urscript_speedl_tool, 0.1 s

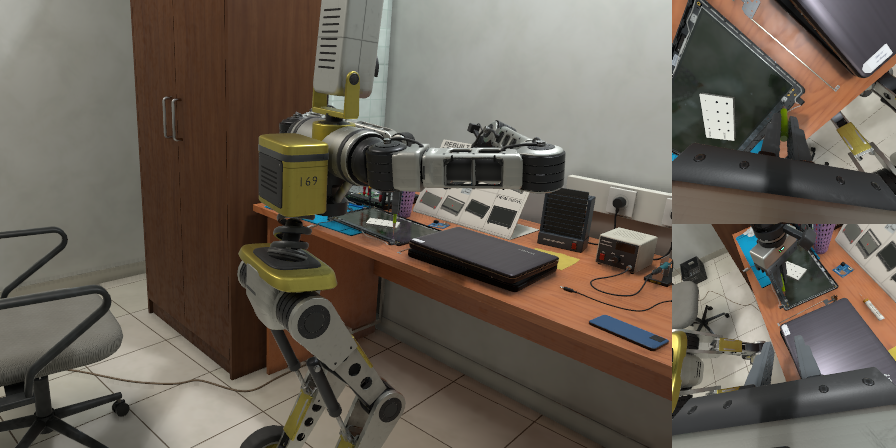R 324 322 1482, -35 71 61, 87 0 49, 30. L 207 461 1713, -2 100 2, -36 1 -93, 10. Base. Camera 1320, 1 29 96, 100 -4 0

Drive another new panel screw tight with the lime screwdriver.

speedl(in_tool([0.000, 0.000, 0.000, 0.00, 0.00, 0.00]), a=5) # right
rq_move(186) # right
speedl(in_tool([-0.001, 0.000, 0.000, 0.02, 0.05, -1.56]), a=5) # left
rq_move(255) # left
set_base([0.000, 0.000, 0.00])
